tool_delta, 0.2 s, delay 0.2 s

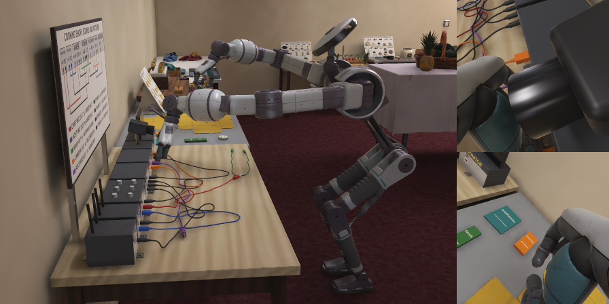R -141 475 2681, 0 100 1, -89 0 -45, 4, tips 24 41 134, 26 76 136, 8 54 93. L -312 671 2015, -31 94 13, -18 -20 96, 0, tips 22 -44 133, 30 -68 136, 9 -56 78. Base. Camera 702, 0 30 95, 100 0 0

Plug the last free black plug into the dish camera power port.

R499500501500500500501t500500500i500500500m500500499 L505501502500500499500t507481490i501518488m500500500 B500500500
